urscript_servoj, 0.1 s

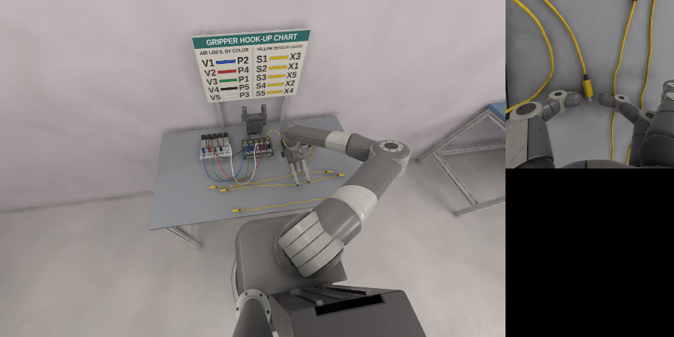R joints 63 90 67 104 108 -101 73, 524 -186 859, -13 -26 -96, -99 -2 14, 25, tips 0 -25 158, 30 123 158, 0 23 160, -30 125 157. Torso joints 910. Base. Camera 7 146 1763, 51 -8 -86, -15 -99 0
servoj([1.1049, 1.5794, 1.1661, 1.8228, 1.8933, -1.7575, 1.2709])
rq_move(214)
set_thumb([0.000, -0.025, 0.158])
set_index([0.030, 0.123, 0.158])
set_middle([0.000, 0.023, 0.160])
set_ring([-0.030, 0.125, 0.157])
set_torso([0.910])
set_base([0.000, 0.000, 0.0000])

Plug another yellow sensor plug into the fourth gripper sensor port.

servoj([1.1053, 1.5788, 1.1665, 1.8238, 1.8928, -1.7572, 1.2707])
set_index([0.030, 0.125, 0.157])
set_middle([0.000, 0.022, 0.160])
set_base([0.000, 0.000, -0.0002])
